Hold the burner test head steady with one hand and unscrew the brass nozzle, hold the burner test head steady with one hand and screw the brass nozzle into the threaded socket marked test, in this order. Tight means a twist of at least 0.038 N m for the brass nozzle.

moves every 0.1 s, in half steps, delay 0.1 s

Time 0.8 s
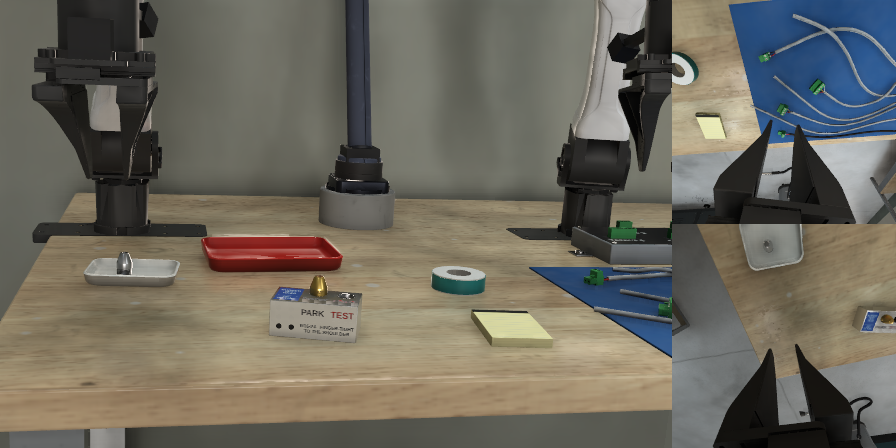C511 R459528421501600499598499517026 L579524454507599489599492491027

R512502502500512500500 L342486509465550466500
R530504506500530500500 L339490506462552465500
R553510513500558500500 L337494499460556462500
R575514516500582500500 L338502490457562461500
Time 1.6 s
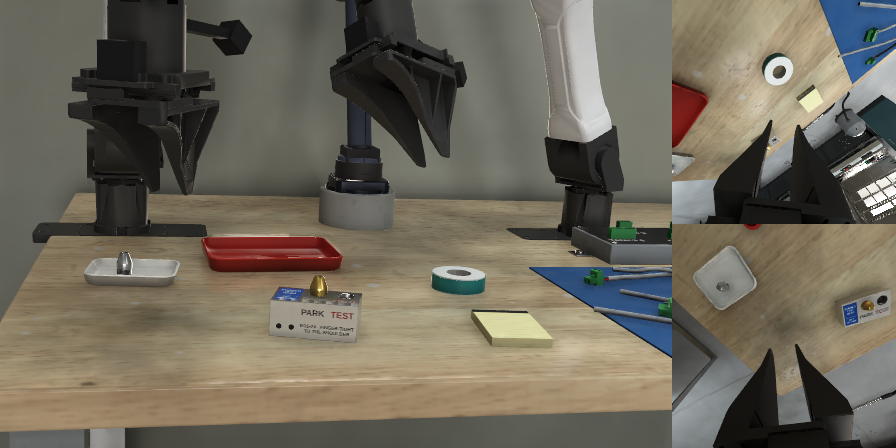C511 R473531426501600502597500474026 L527526459516585450566453441027

R607528509496630501500 L371546439447586458500
R604528506495628502500 L386550432450584461500
R597526501495620502500 L400546428453576466500
R585522499495608502500 L410540425457570472500
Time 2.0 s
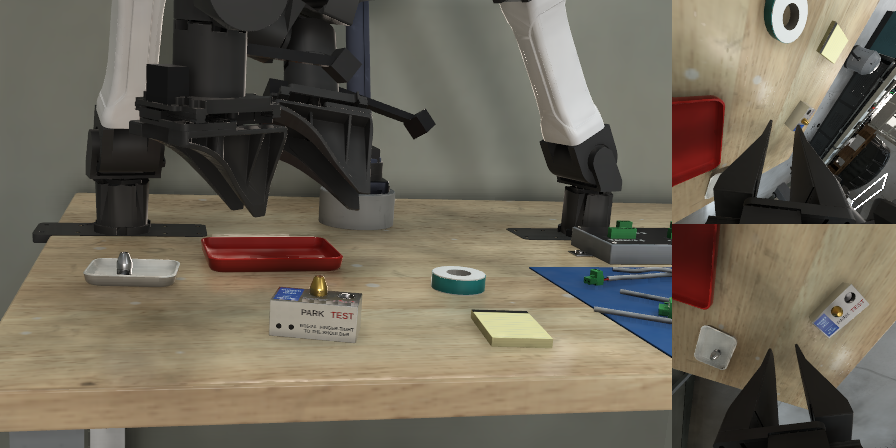C511 R489535431500600502570502428026 L511537455508571430526431433027

R569518497496594501500 L423532432461560479500
R554516496496580501500 L435526438466550483500
R539510493496562501500 L447514451472538490500
R524506492 L460500464
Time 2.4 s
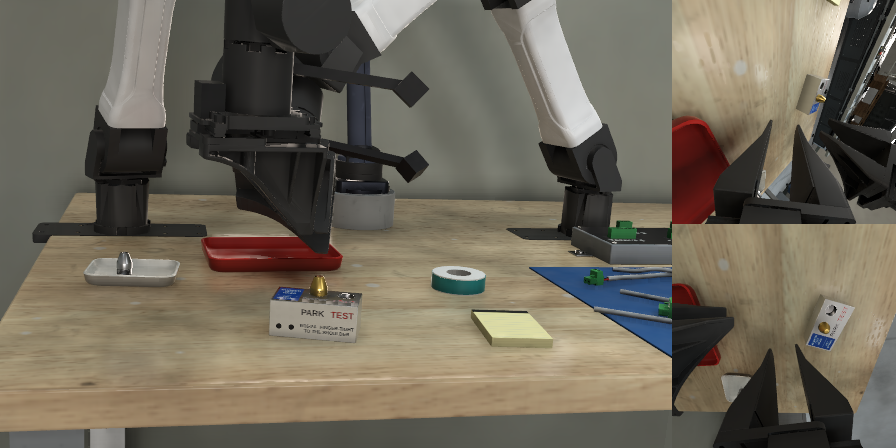C511 R499539433500600502536502407026 L503545448495561421498421439027

hold
R503500491496516501500
hold
hold
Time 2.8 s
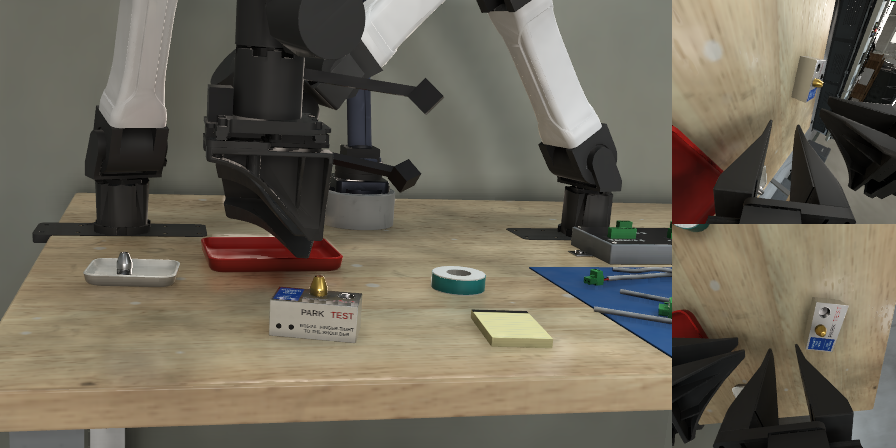C511 R501539432500600502524502403026 L499545445489556418494417444027

R504502484497506497500 L497500484498500499500
R511508470498510495500 L493504466500500500500
R519514452498514493500 L490506445502498501500
R525518437497520490500 L489510430
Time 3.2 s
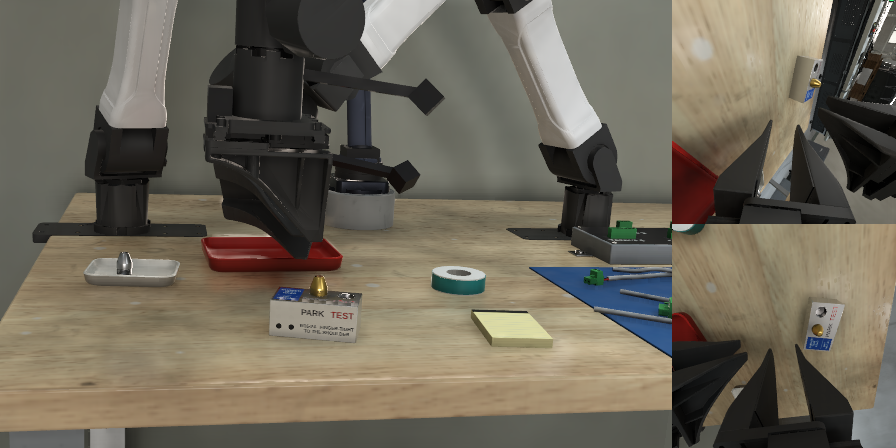C511 R501539431500600501521501402026 L498545443490555417494417445027

R525516437497522490500 L488514426502500501500
R520512445497520490500 L491520425501500498500
R514508460496516492500 L490520428
R511504476 L490520433500500500500
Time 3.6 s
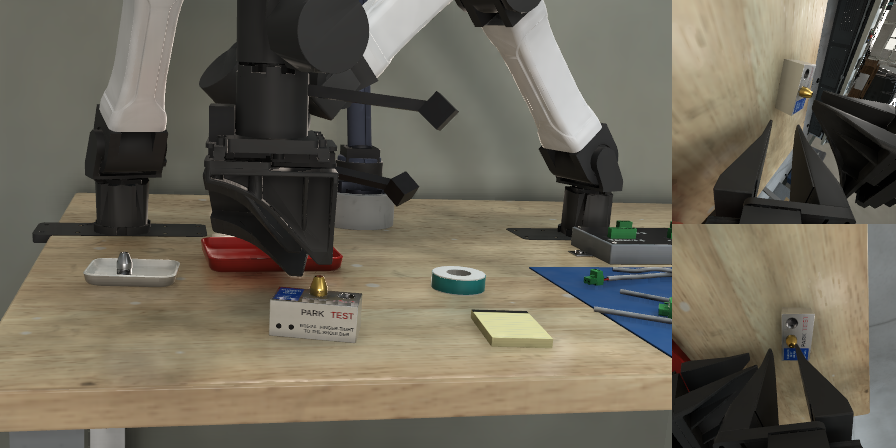C511 R504542422503600500513499401026 L498546433492555417497417445027

L491518443500500500500
R507500492 L492516457498498499500
L493514472
hold
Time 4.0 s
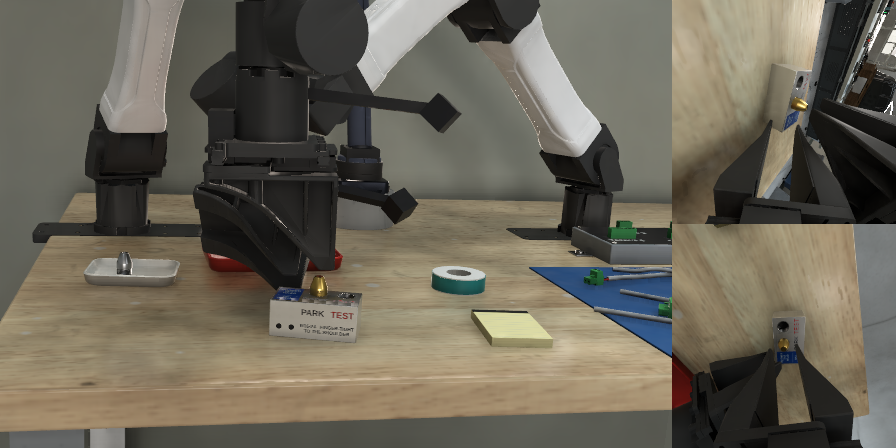C511 R504543420504600498510498401026 L497549423494555416498416445027

L496504492
hold
hold
R503502499 L497506497
R500506500498502499500 L498514495503500499500
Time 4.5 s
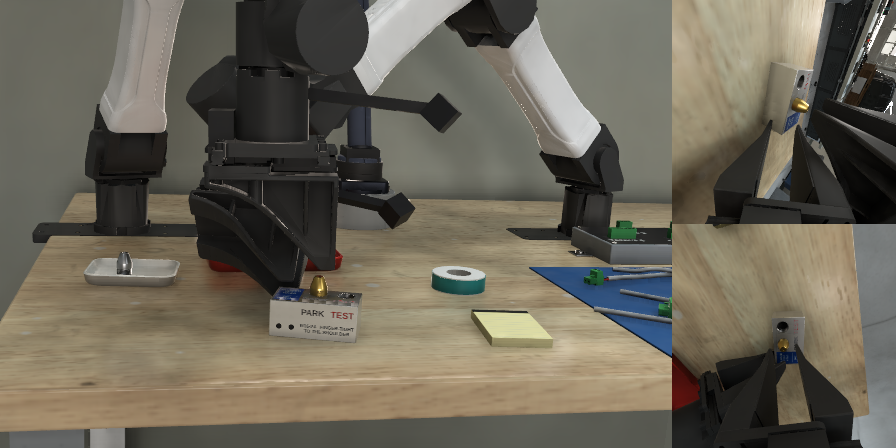C511 R504543420505600498510498400026 L497549422494554416498416446027

R496514501496502499500 L499522497505500498500
R494518498496502501500 L502526501508500496500
R496518494492502499500 L505536508512502496500
R498518489 L509548516517504493500
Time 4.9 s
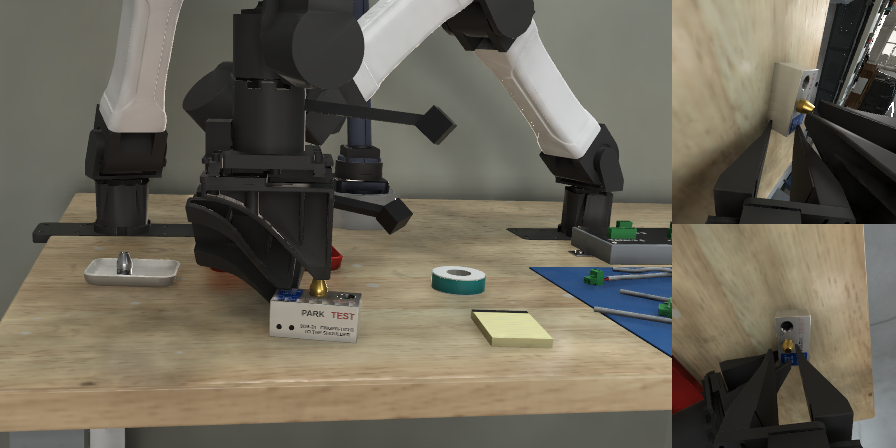C511 R504545421504600499510498400026 L496551421495555417497417445027

R498516489 L511560523522506493500
R500514489 L512576532527506491500
R498510493496502501500 L515580535529506489500
hold
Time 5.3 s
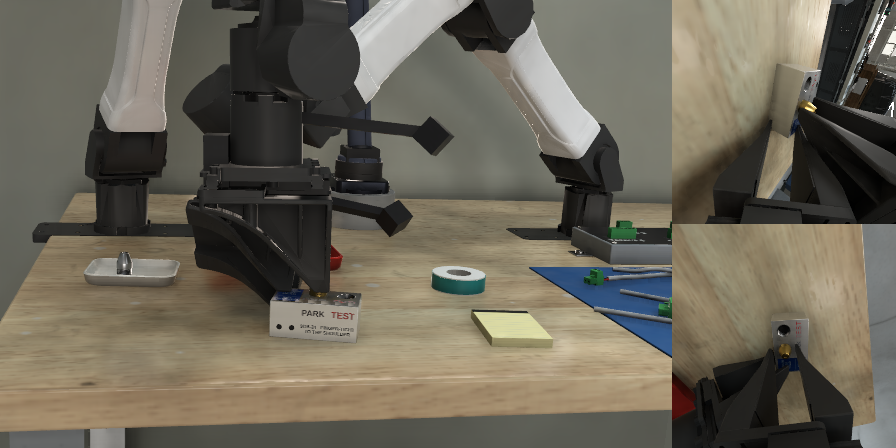C511 R504547420505600496509496401026 L496552421495555417497417445028

L515576535
L513576534531508490500
hold
L513574534531508490497
hold
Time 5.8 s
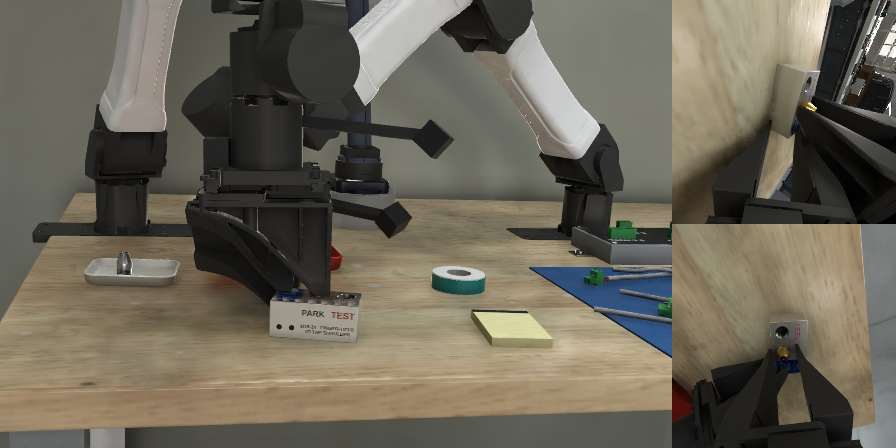C511 R504548420505600495509495401026 L496553421495555417497417445029

L513574534533508491497
hold
L513576534
hold
hold
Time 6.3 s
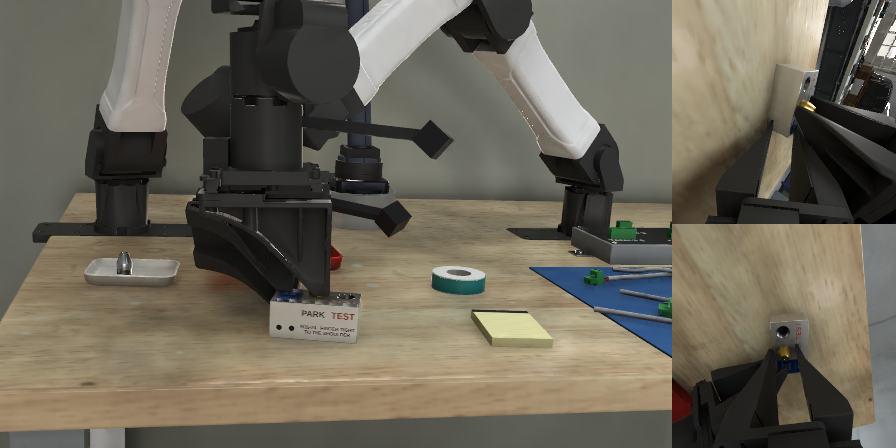C511 R504548420505600495509495401026 L497553421496555416497416445025

R496500499499502502484
hold
hold
hold
R497500501499490502500
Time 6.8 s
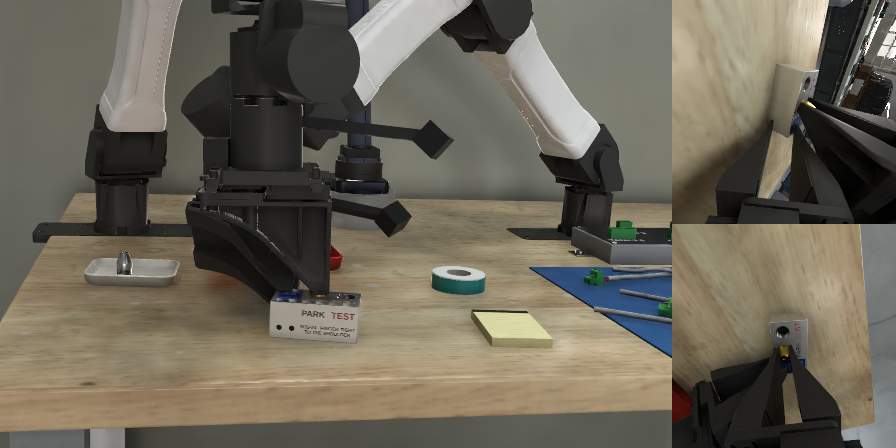C511 R504548420505600495509494401014 L497553421496555416497416445025

R495502509501448504497
R494504517501398509497
R490502522500356511506
R486502522500330511500
R481500519499318508500
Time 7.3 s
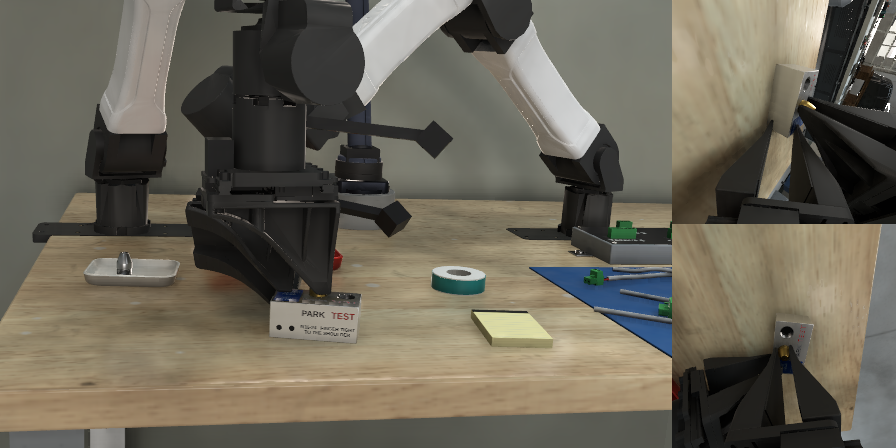C511 R504548420504600496529495404013 L497553421496555416497416445025

R477500515499312508500
R477500511499310508500
R477500505497308508500
R479500499497308509500
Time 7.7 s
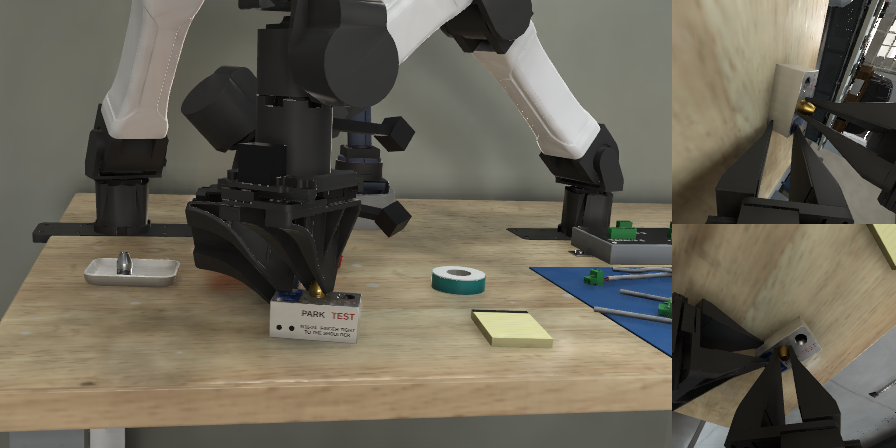C511 R503548420503600496588495452013 L497553421496555416497416445025

R482500491497308509500
R488500485494308511500
R492500480490308509500
R497500478490308509500
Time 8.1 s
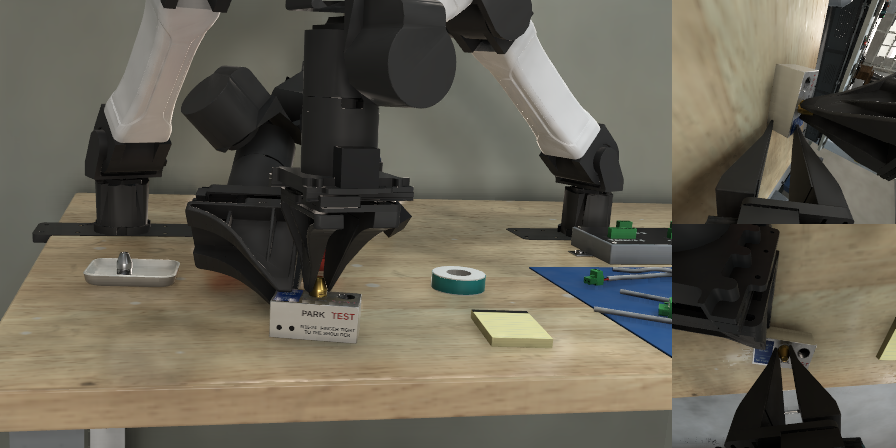C511 R503548420503600496589499545013 L497553421496555416497416445025

R501498475488306509500
R505498474488306509500
R509498476488306509500
R514498479490306509500
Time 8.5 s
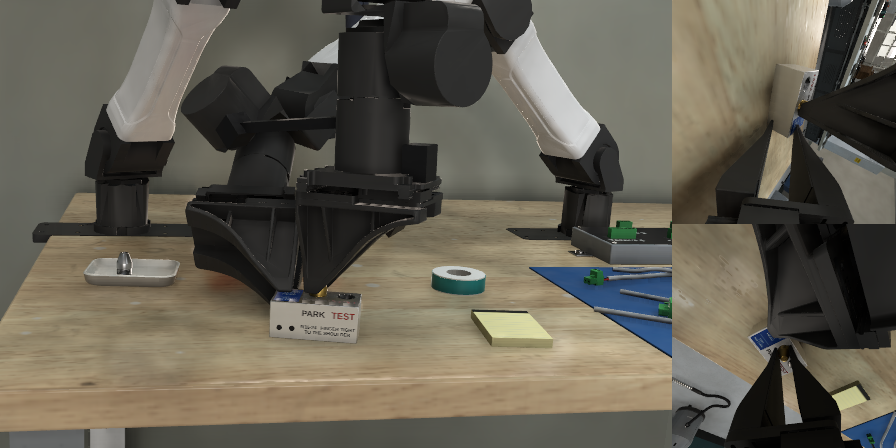C511 R503548419504600495524504597013 L497553421496555416497416445025

R517498483490308509500
R517500487490316509500
R513500492491334507500
R505500498494376506500
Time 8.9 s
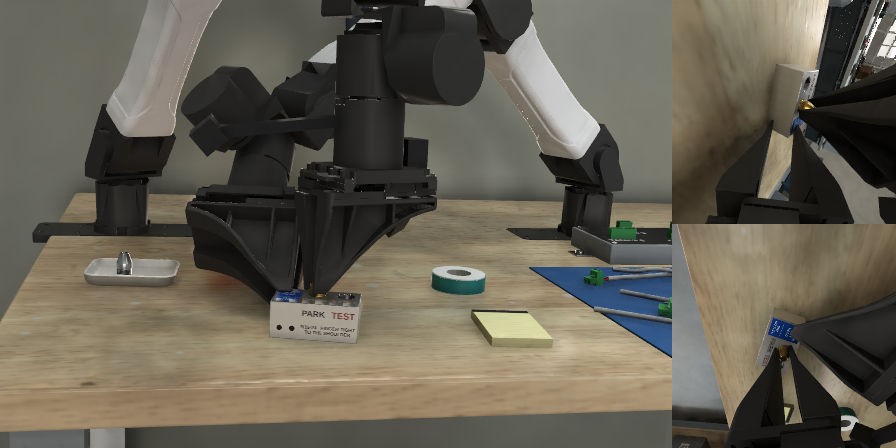C511 R503548418504600495451506587013 L497553421496555416497416445025

R497502503498420506500
R494502504
hold
hold
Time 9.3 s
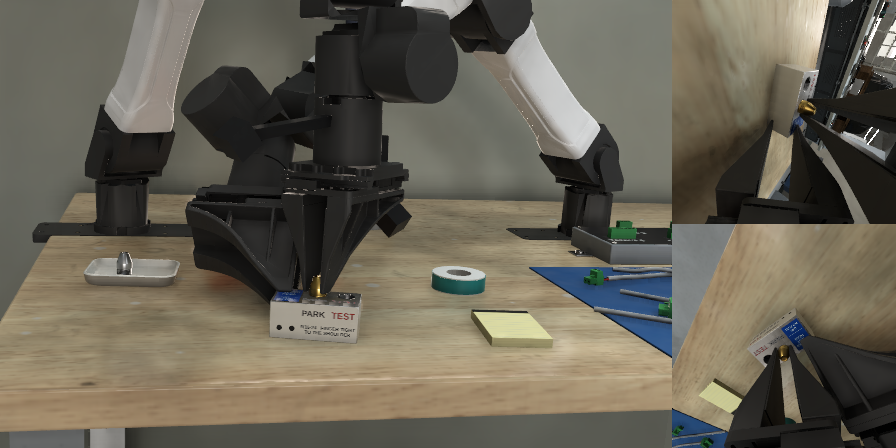C511 R504548418504600495411506546013 L497553421496555416497416445025

R494500504501494503513
R494498504503504503500
R493496508507544505500
R493492512509588503500
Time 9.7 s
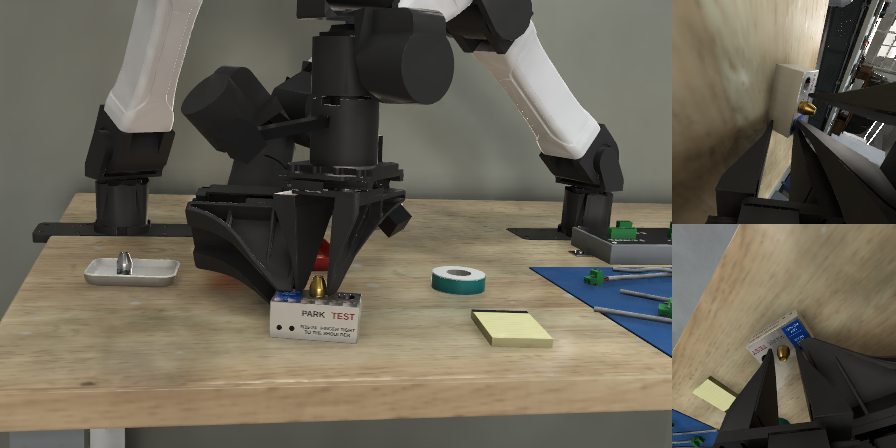C511 R503548419504600495409506541026 L497553421496555416497416445025

R489494517511634504500
R484494528512662502500
R482496532512678502500
R485498535510686502500
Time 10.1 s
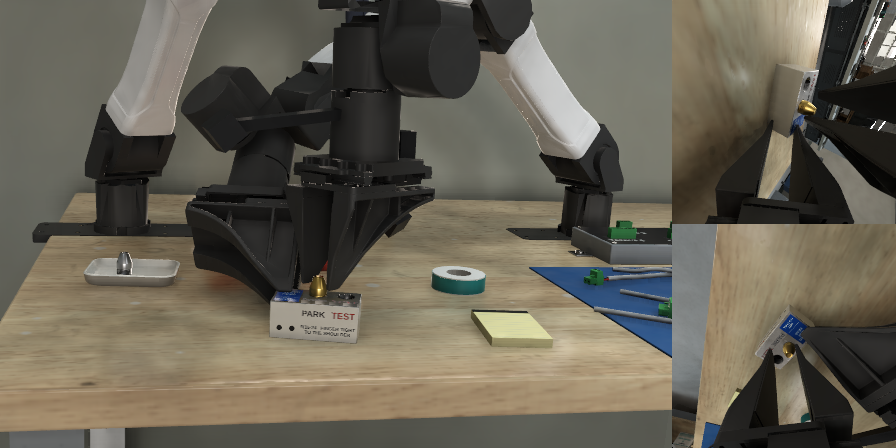C511 R505546418503600496434505575026 L497553421496555416497416445025

R494502530511690500500
R499502525509692499500
R506502519508692496500
R512502515506692494500
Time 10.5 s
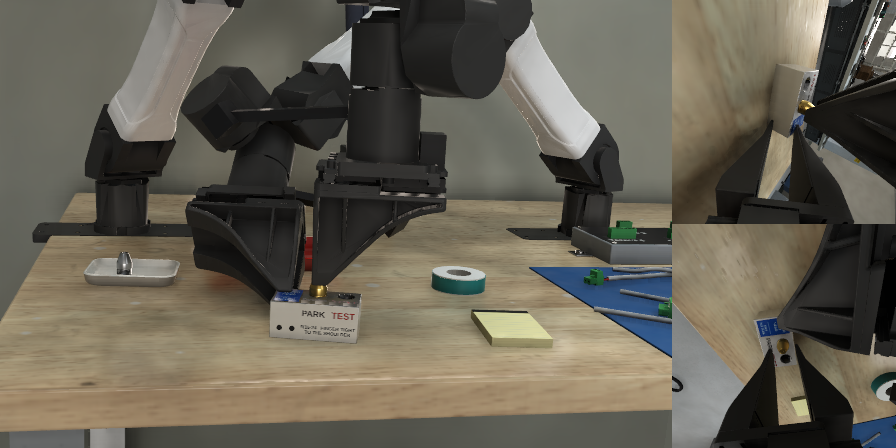C511 R504546419502600497499503600026 L497553421496555416497416445025

R516500510507692492500
R518500502506692489500
R521500495505692487500
R520500490505692487500
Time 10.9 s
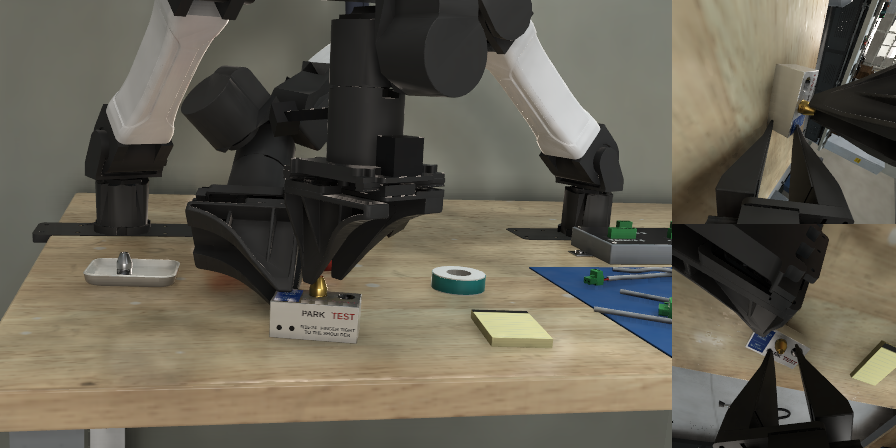C511 R504546419503600496582500557026 L497553421496555416497416445025

R522496487505694487500
R521492482503694486500
R519492481505694487500
R516494480505690487500
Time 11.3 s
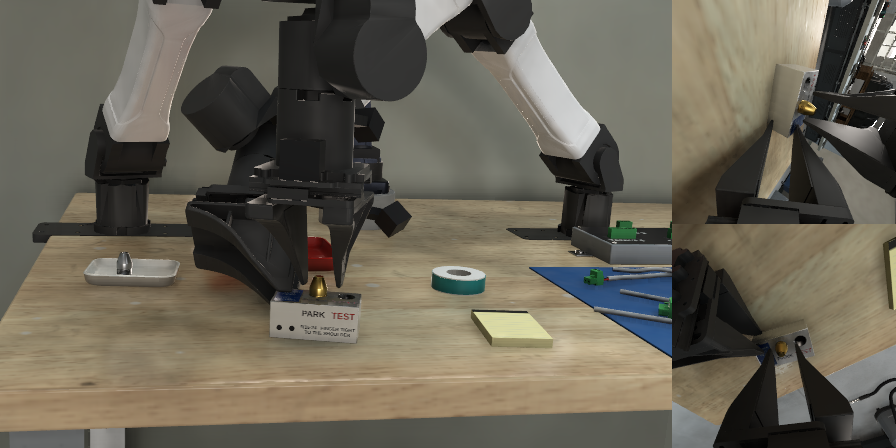C511 R504547419503600496597496475026 L497553421496555416497416445025

R511496483504668489500
R507500486503638491500
R506506494503596492500
R505510504
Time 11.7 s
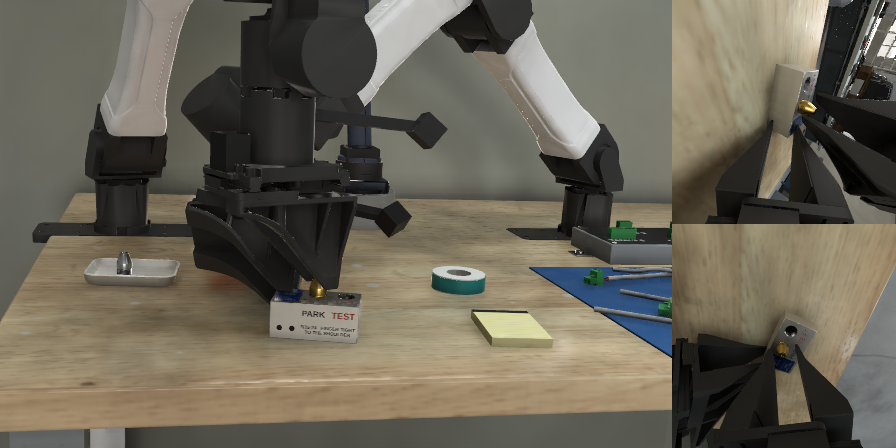C511 R504546419503600497550496414026 L497553421496555416497416445025

R505508504499534496500
hold
hold
hold
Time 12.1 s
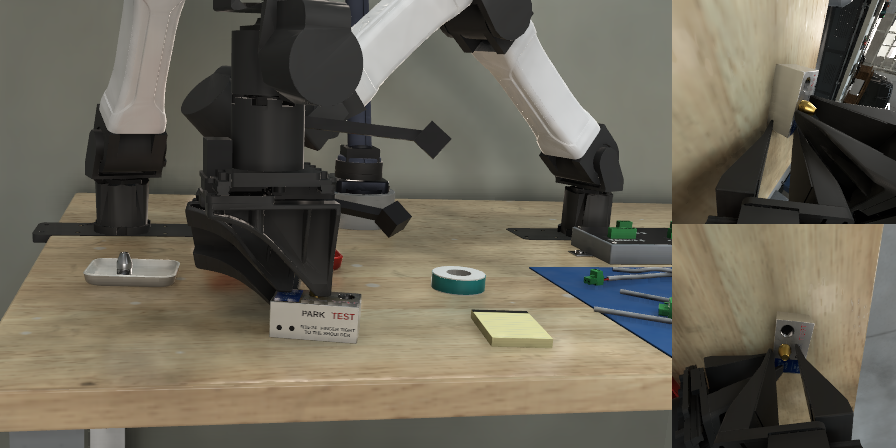C511 R504548420504600497528496404026 L497553421496555416497416445025

R502496501501504498484
hold
hold
hold
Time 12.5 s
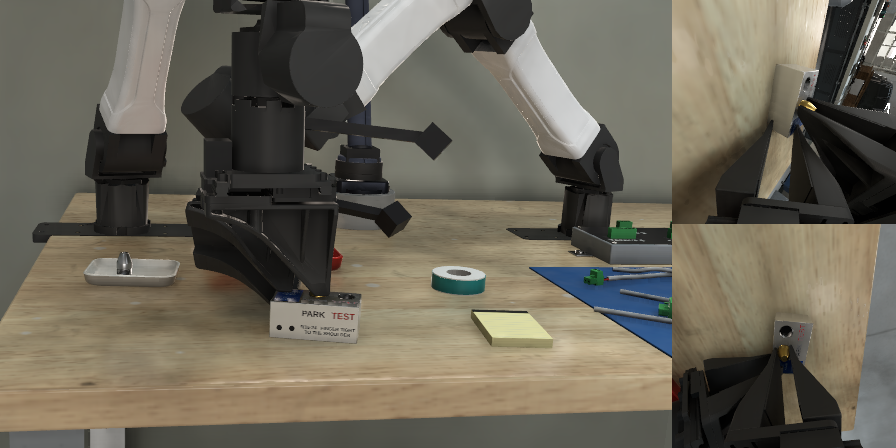C511 R504548420504600496527496404014 L497553421496555416497416445025

R501498503500494500500
R497498508501456503497
R491500514502410505497
R485500518502366507506
R482502519502336505500
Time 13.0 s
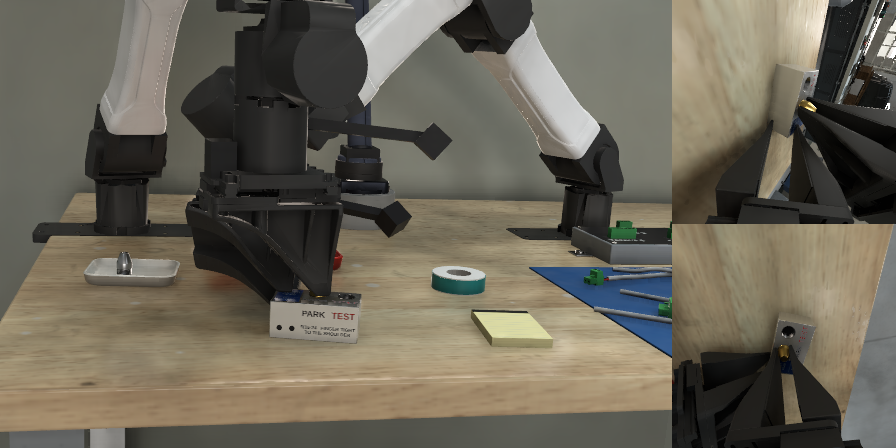C511 R504548420503600497543496410014 L497553421496555416497416445025

R477500517502320505500
R476500513502314507500
R477500505500310506500
R479500499500308506500
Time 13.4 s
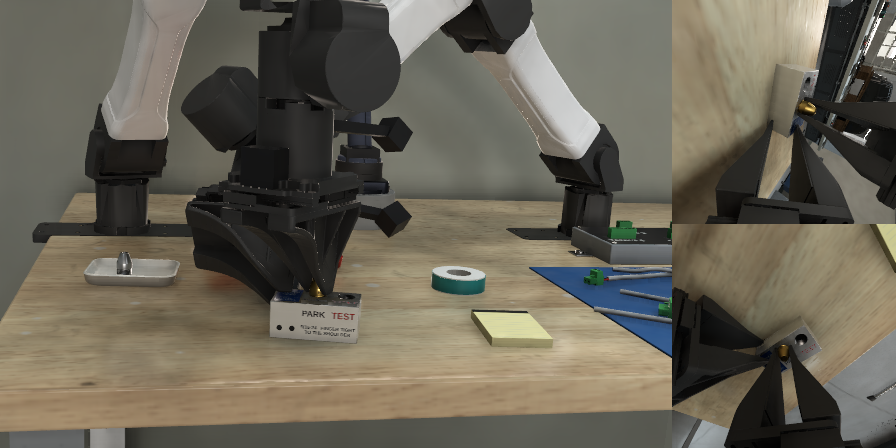C511 R503548420503600497593497465013 L497553421496555416497416445025

R484500492498308506500
R488500487497308508500
R492500480494308506500
R498500476492308505500
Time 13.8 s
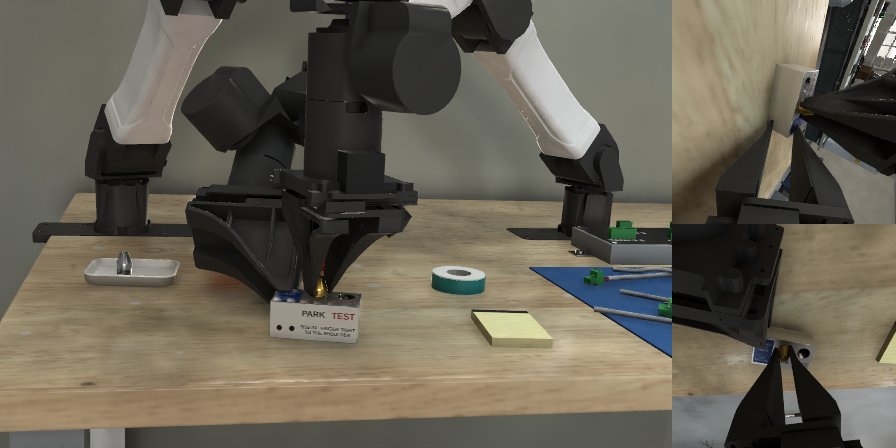C511 R503549419503600498592499538013 L497553421496555416497416445025

R503500474490308505500
R509500474490306505500
R514500473490306505500
R518500474490306505500
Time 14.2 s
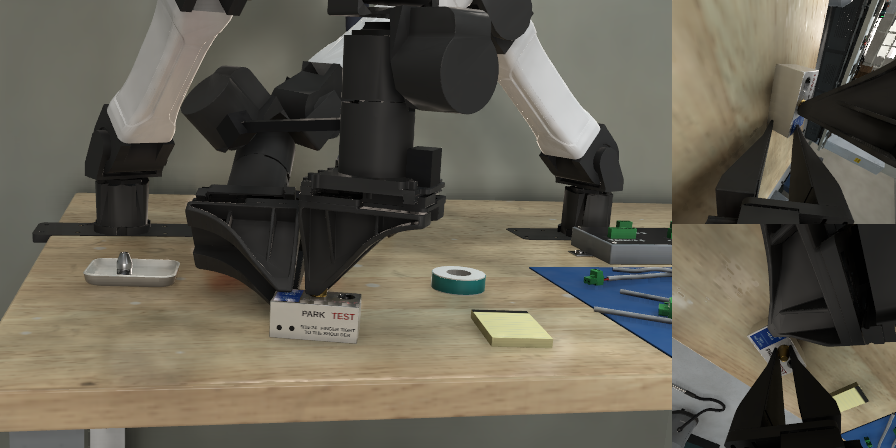C511 R503548419503600497521502598013 L497553421496555416497416445025

R521500478490304505500
R524500481490308505500
R521500484492330504500
R517500489495360502500
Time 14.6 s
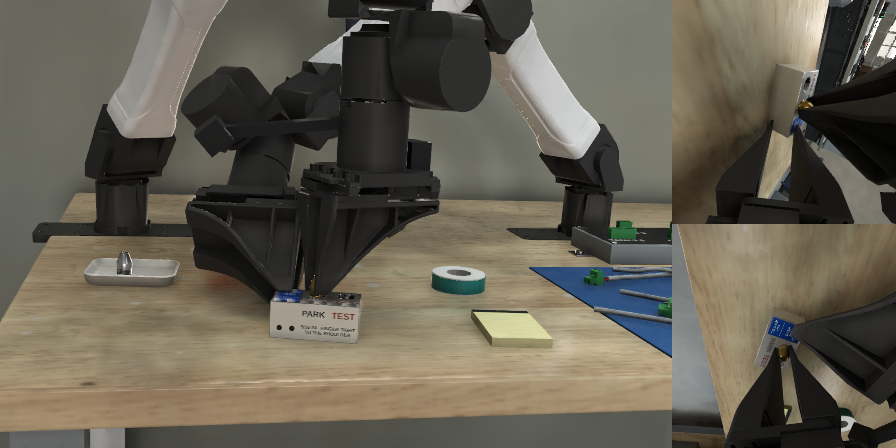C511 R504548419502600498440503580013 L497553421496555416497416445025

R508500495495402502500
R503502499497440501500
R500502500498466499500
hold
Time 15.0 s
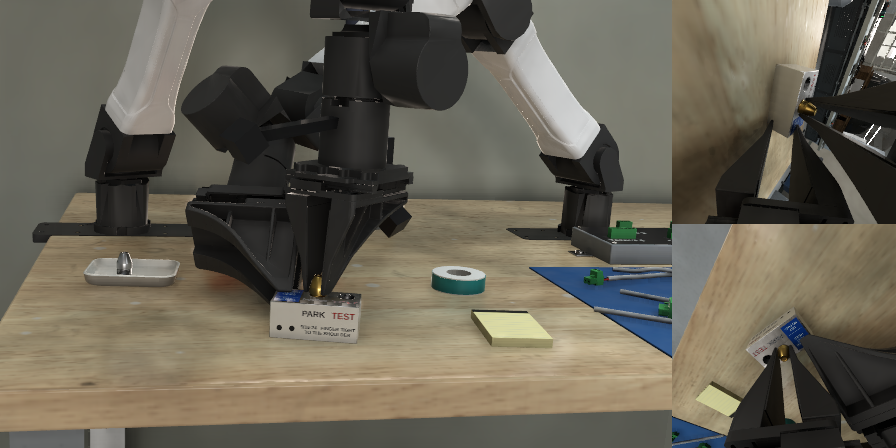C511 R504548419501600497410502544013 L497553421496555416497416445025

hold
R501500498500496500513
R502496501500504500500
R498494506503544499500
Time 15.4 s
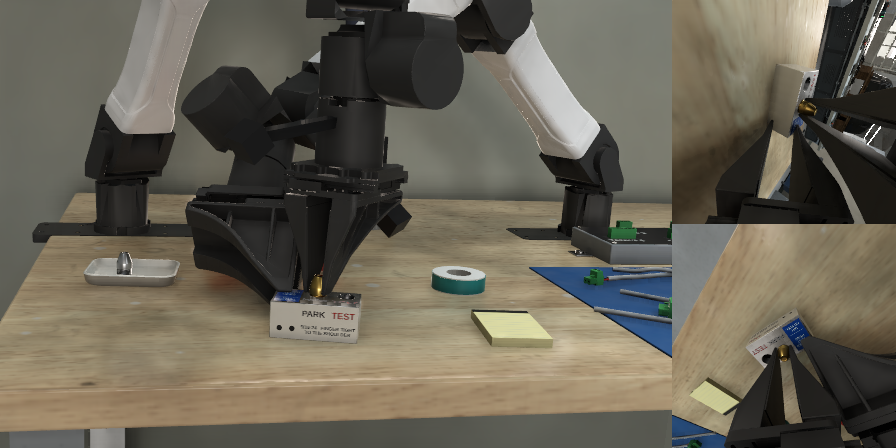C511 R504548418501600497409502540024 L497553421496555416497416445025

R493490514506590500500
R487492519509634499500
R484494528511662500500
R484496533511678500500
